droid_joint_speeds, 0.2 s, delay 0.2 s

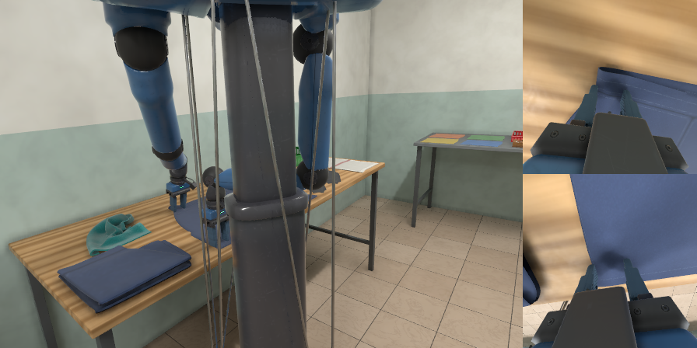R joints -57 -5 99 0 -93 25, 254 57 14, 0 0 -100, 53 -85 0, 46. L joints -7 35 41 -8 -68 42, 651 171 17, 16 10 -98, 54 -84 0, 40. Torso joints 757. Base. Camera -744 199 505, 92 -28 -26, -31 -95 -5

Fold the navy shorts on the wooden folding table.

[0.03, 0.00, 0.00, 0.01, -0.01, -0.03, 0.70, -0.01, 0.01, -0.02, 0.01, 0.02, 0.01, 0.74, 0.000, 0.000, 0.000, 0.00]
